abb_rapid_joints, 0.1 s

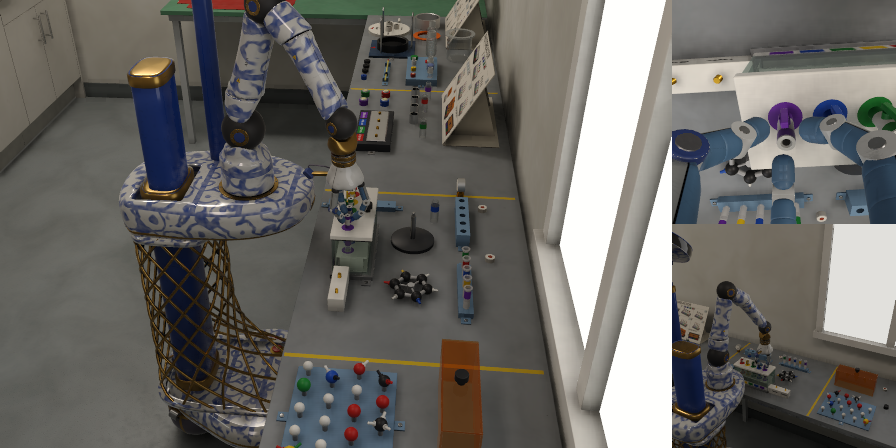R joints -2 8 -28 138 11 33 -92, 341 -119 176, 5 1 -100, 54 84 4, 26, tips 0 -21 147, 18 11 146, -18 10 146. Torso joints 582. Base. Camera 520 -1665 1173, -11 83 -55, 99 12 -1
MoveAbsJ [-2.0,8.4,-28.0,137.6,10.8,33.3,-92.0], vmax, fine, tool0;
g_MoveTo 25.8;
Set_thumb [0.0,-20.6,146.7];
Set_index [18.2,10.8,146.4];
Set_middle [-18.3,9.9,146.5];
Set_torso [582.4];
Set_base [0.0,0.0,0.0];

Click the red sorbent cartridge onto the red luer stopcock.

MoveAbsJ [-3.4,5.5,-28.4,134.3,7.3,38.9,-87.8], vmax, fine, tool0;
g_MoveTo 25.9;
Set_thumb [0.0,-20.5,146.7];
Set_index [18.8,11.1,146.7];
Set_middle [-18.0,10.7,146.4];
Set_base [0.1,0.1,0.0];
